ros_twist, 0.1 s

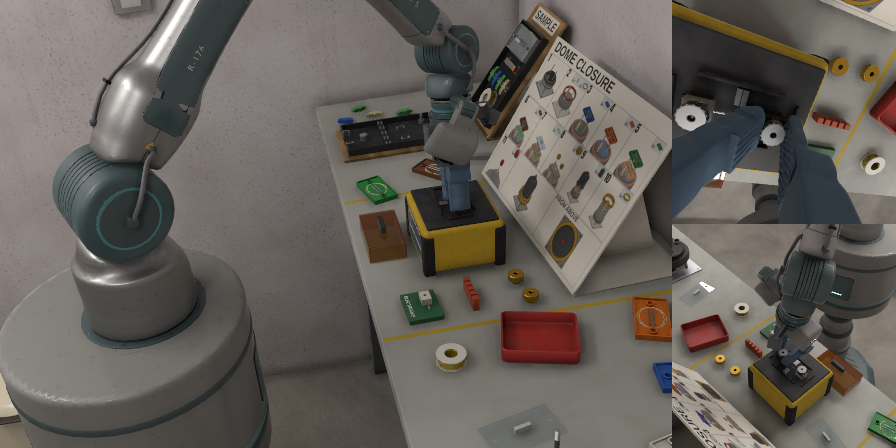R 558 71 117, -5 -20 -98, -19 -96 21, 18. Camera 41 -938 806, 24 81 -53, 93 -35 -10

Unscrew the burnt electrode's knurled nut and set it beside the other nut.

twist: {linear: {x: 0.008, y: -0.003, z: 0.000}, angular: {x: 0.01, y: 0.01, z: 1.10}}
gripper: {position: 0.000}
